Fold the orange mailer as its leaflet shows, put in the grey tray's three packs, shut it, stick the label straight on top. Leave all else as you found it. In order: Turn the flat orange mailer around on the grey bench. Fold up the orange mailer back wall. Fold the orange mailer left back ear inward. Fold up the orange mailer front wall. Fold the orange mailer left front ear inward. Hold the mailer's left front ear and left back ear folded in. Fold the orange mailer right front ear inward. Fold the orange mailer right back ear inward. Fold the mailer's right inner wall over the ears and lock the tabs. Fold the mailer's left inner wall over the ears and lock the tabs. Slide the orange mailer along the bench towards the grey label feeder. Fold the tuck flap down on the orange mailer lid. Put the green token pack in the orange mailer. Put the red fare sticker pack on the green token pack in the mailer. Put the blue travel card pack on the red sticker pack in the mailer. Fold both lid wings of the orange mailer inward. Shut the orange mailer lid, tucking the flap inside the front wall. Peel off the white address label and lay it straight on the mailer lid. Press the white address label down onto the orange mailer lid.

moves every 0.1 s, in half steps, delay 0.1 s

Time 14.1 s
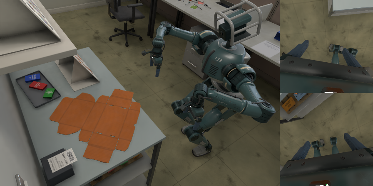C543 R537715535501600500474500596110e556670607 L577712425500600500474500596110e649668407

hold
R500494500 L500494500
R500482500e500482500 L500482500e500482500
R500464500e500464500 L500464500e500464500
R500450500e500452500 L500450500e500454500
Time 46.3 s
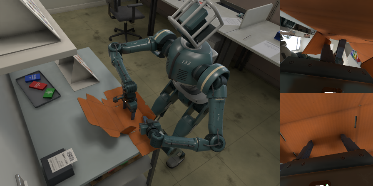C543 R496741459499600499450500586090e470673529 L518733446479534592403500477000e605717396

L503508508
L492496482500494500500
L484486457500488500500
L497488443500482500500
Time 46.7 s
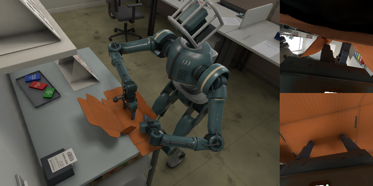C543 R496741459499600499450500586090e470673529 L519735448480534592402500479000e605718397

L518494438500482500500
L542496443500484500500
L551492453500486500540
L529484464507486503540
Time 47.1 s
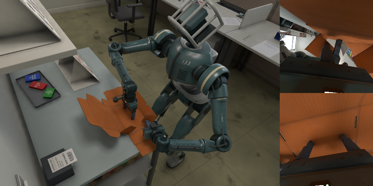C543 R496741459499600499450500586090e470673529 L523733436469534589405500467000e614714394

L496472471517486507540
L476466473520486510540
L472464472520486510540
L472464474522486511540
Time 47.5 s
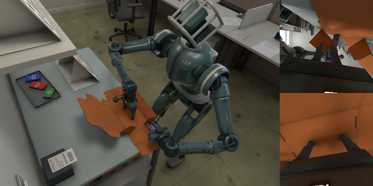C543 R496741459499600499450500586090e470673529 L524728429459525588409499458029e621713394

L472464474520486508540
L462464477516490502540
L450464480510496495540
L442466490506500491540
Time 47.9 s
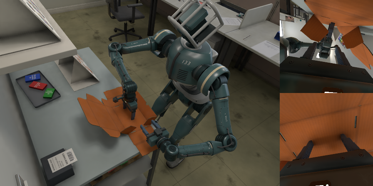C543 R496741459499600499450500586090e470673529 L518720424450511586414501449065e618715395

L442470499504500489536
L449482516506500490500
L456496530506500491500
L467512530
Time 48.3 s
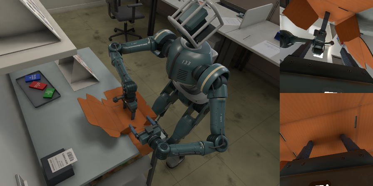C543 R496741459499600499450500586090e470673529 L506714425451510586414510450105e604715394

L479524522501500496500
L491530512502498494500
L502528507
L516518508501500496500
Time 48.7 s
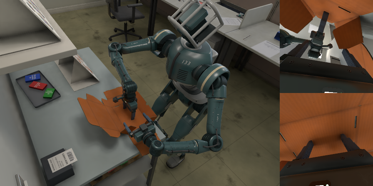C543 R496741459499600499450500586090e470673529 L502718429451511586415513450110e602717396

L526508515
L537510521502500494500
L542512525506500491500
L542516525508502486500
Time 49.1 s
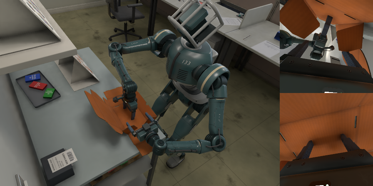C543 R496741459499600499450500586090e470673529 L507719432450510586415514449110e608718396

L534518522508502486500
L523522513499500497500
L509524504490500513500
L495522496490500515500
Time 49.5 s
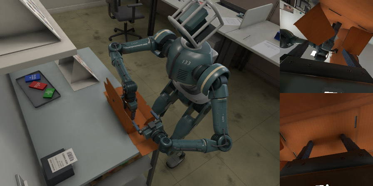C543 R496741459499600499450500586090e470673529 L514721436451510586415518450109e615718397

L488516493495500507489
L483516489497500503500
L481518488495500502479
L485522490493500506500
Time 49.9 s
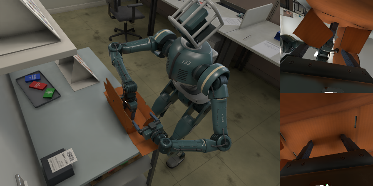C543 R496741459499600499450500586090e470673529 L513722435450509586414507449098e614719398

L490524494492500510483
L493528495
L498530499495500502489
L500532500
